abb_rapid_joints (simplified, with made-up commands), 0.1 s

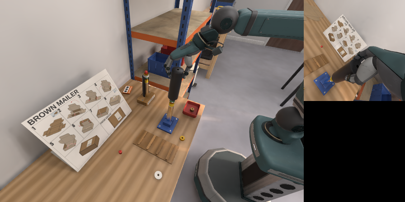R joints -9 7 84 52 0, 598 102 1125, 0 0 -100, 99 15 0, 41, tips 15 18 124, 24 74 126, 6 74 125. Torso joints 486. Base. Camera 526 598 1440, 24 -68 -70, -93 -36 3
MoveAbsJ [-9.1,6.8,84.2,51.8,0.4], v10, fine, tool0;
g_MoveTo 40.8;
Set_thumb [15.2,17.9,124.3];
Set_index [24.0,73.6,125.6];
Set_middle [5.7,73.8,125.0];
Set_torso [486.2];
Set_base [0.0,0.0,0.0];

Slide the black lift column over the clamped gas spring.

MoveAbsJ [-8.9,6.8,85.9,50.4,1.7], v80, fine, tool0;
g_MoveTo 25.8;
Set_thumb [20.2,65.0,105.0];
Set_index [20.9,48.2,118.1];
Set_middle [5.4,50.3,115.9];
Set_base [0.1,0.0,0.0];
